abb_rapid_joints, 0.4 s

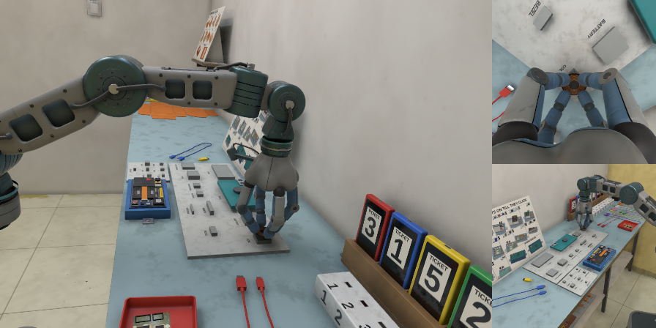R joints 53 -26 53 45 0 82 -6, 626 -365 45, 0 0 -100, 93 -36 0, 25, tips 0 -22 158, 22 0 158, 0 22 158, -22 0 158. Torso joints 430. Camera 178 -834 389, 60 74 -31, 80 -60 11
MoveAbsJ [52.9,-26.3,53.0,44.8,0.0,82.1,-5.6], vmax, fine, tool0;
g_MoveTo 25.5;
Set_thumb [0.0,-22.0,157.7];
Set_index [22.3,0.0,158.3];
Set_middle [0.0,22.5,157.8];
Set_ring [-21.9,0.0,157.6];
Set_torso [429.6];

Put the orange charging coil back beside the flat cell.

MoveAbsJ [52.3,-25.5,52.8,43.9,0.0,83.3,-5.8], vmax, fine, tool0;
g_MoveTo 10.3;
Set_thumb [0.0,-18.3,156.6];
Set_index [16.3,0.0,155.9];
Set_middle [0.0,17.3,155.6];
Set_ring [-16.8,0.0,155.5];
